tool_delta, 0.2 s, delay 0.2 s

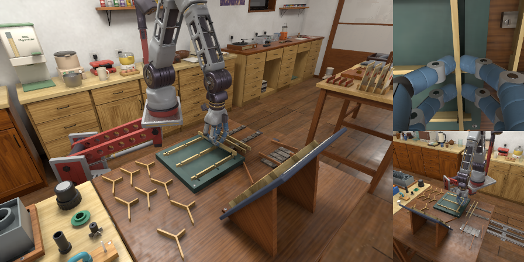R 69 478 739, 0 100 1, 78 0 63, 1, tips 19 -9 146, 18 8 146, -18 9 146, -18 -8 146. Base. Camera 1335, -1 50 86, 100 2 0

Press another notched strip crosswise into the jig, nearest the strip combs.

R499499502500500500499t500512494i500480490m500483491r500519490 B500500500
